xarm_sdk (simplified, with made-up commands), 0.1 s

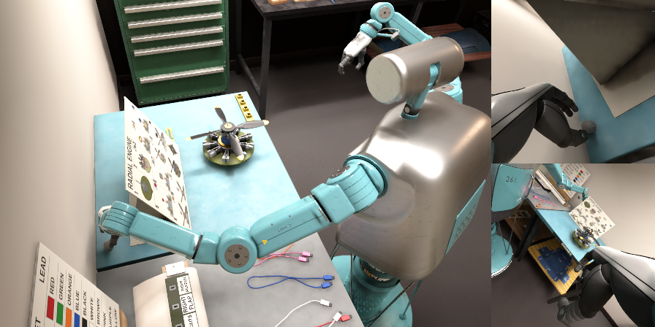R 458 -321 207, 0 0 -100, 26 97 -1, 39, tips 15 10 115, 15 84 116, 6 43 74. L 551 673 57, 12 29 -95, -96 28 -3, 40, tips 15 -19 124, 21 -74 126, 4 -74 126. Base. Camera -123 815 962, 49 -49 -72, -70 -71 2
right.set_servo_cartesian([457.6, -320.7, 206.9, -179.7, -0.1, 165.1])
right.set_gripper_position(342)
right.move_thumb(15.4, 10.0, 115.2)
right.move_index(14.9, 84.0, 116.2)
right.move_middle(6.2, 43.3, 73.9)
left.set_servo_cartesian([551.4, 672.5, 57.2, -178.0, 18.0, -105.6])
left.set_gripper_position(351)
left.move_thumb(15.0, -19.1, 124.2)
left.move_index(21.2, -73.7, 125.8)
left.move_middle(4.3, -73.9, 125.6)
base.move(0.0, 0.0, 0.0)

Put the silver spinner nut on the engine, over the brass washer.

right.set_servo_cartesian([457.7, -320.6, 206.8, -179.7, -0.1, 165.1])
right.set_gripper_position(338)
right.move_thumb(15.3, 9.9, 115.2)
right.move_index(14.9, 83.5, 115.7)
right.move_middle(6.2, 43.3, 74.0)
left.set_servo_cartesian([551.6, 673.8, 54.5, -178.0, 18.0, -105.5])
left.set_gripper_position(353)
left.move_thumb(15.2, -19.2, 124.5)
left.move_index(21.1, -73.9, 125.8)
left.move_middle(4.3, -73.2, 125.0)
base.move(0.1, -0.2, 0.0)
